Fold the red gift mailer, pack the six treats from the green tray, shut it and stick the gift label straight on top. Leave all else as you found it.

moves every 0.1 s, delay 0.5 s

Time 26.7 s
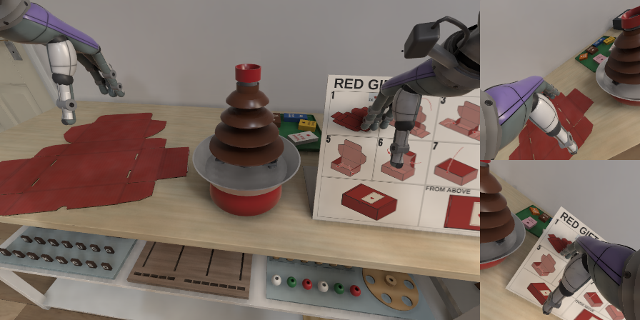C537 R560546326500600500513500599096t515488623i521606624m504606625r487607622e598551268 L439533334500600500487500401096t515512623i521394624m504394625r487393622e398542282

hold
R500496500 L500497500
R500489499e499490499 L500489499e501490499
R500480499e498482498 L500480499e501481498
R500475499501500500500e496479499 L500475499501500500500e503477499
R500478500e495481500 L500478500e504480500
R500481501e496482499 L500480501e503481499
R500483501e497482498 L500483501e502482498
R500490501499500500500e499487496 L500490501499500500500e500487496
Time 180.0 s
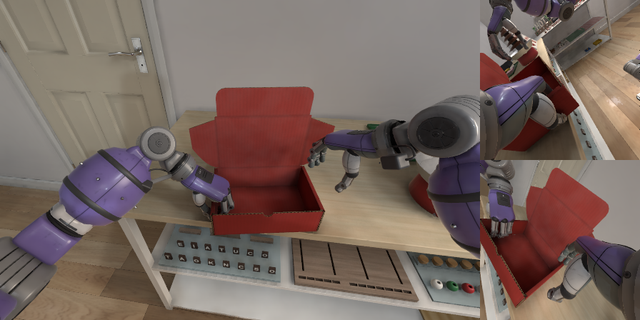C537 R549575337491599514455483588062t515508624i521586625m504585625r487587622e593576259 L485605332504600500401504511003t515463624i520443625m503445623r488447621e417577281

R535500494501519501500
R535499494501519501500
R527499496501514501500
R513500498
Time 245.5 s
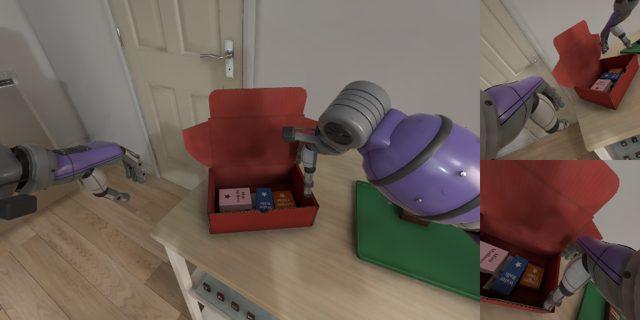C537 R537579342499600500511500599096t515491624i521602625m504603625r488603622e591558272 L447571323519595525462531413027t515474625i521433625m504433625r488432621e383569242

R551508497500508500500
R552510497500507500500
R551512497500507499500
R552512497500508499500
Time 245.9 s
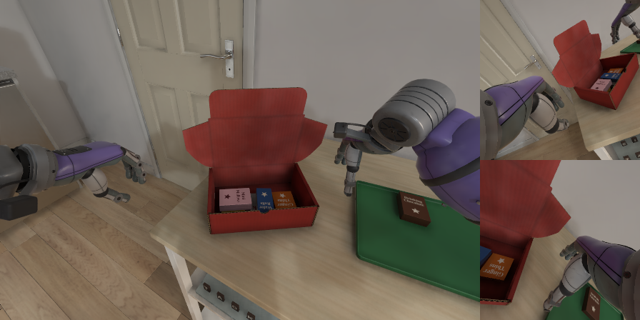C537 R563579342500600500523500597096t515491624i521602625m504603625r488603622e602557263 L447571323519595525462531413027t515474625i521433625m504433625r488432621e383569242

R551511497501508500500
R548510498501507500500
R529506498
R510502499
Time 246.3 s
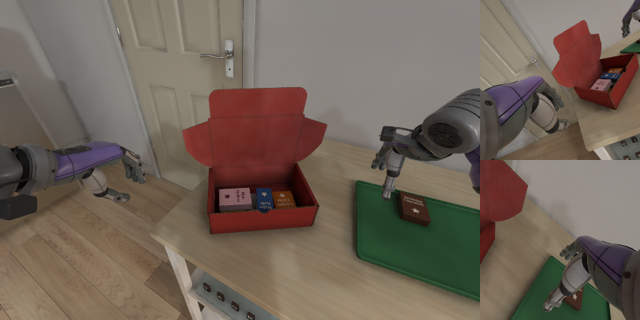C537 R585582341499600500534501594096t515491624i521602625m504602625r488603622e610556253 L447571323519595525462531413027t515474625i521433625m504433625r488432621e383569242

hold
hold
R499515501500502500500
R500529501500503500500e498507499
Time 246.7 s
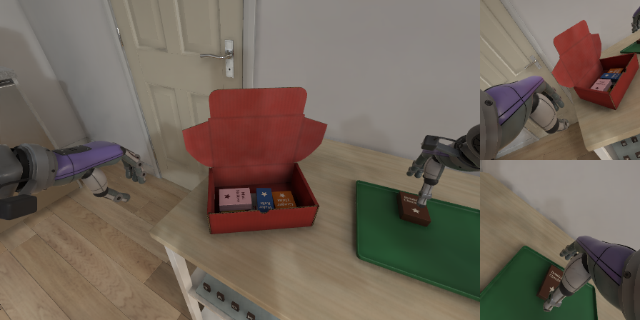C537 R607587340500600500544500590096t515491624i521602625m504602625r488603622e614555246 L447571323519595525462531413027t515474625i521433625m504433625r488432621e383569242

R500535501
R500531500500501500500
R498520497
R498509495
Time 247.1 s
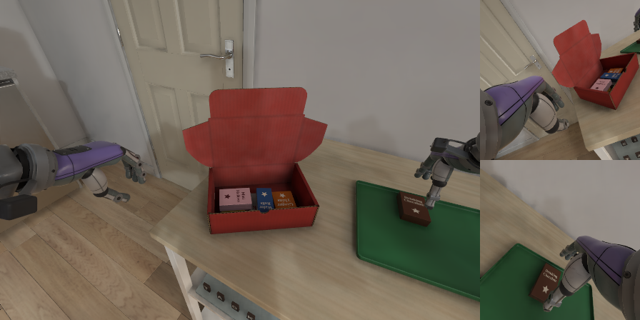C537 R610587339500600500545500589096t515491624i521602625m504602625r488603622e614555245 L447571323519595525462531413027t515474625i521433625m504433625r488432621e383569242

R498504496
R498504497
hold
hold
